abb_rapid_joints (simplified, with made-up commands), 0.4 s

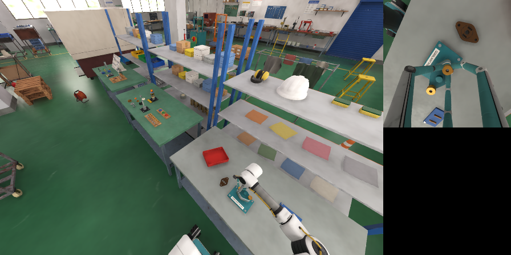R joints 74 17 -84 98 75 -93 77, 549 45 963, 0 0 -100, 100 5 0, 21, tips 0 -16 198, 16 8 199, -13 11 198. Torso joints 459. Base. Camera 38 51 1987, 50 50 -71, 71 -71 0
MoveAbsJ [74.0,17.0,-84.2,97.6,74.7,-92.9,76.7], v10, fine, tool0;
g_MoveTo 21.3;
Set_thumb [0.0,-16.3,197.7];
Set_index [16.4,7.8,199.1];
Set_middle [-12.7,10.8,198.4];
Set_torso [458.7];
Set_base [0.0,0.0,0.0];

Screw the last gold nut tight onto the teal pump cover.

MoveAbsJ [74.2,17.1,-84.4,97.6,75.0,-92.7,71.0], v10, fine, tool0;
g_MoveTo 18.4;
Set_thumb [0.5,2.6,190.7];
Set_index [-15.9,-4.0,184.5];
Set_middle [9.9,-9.4,185.9];
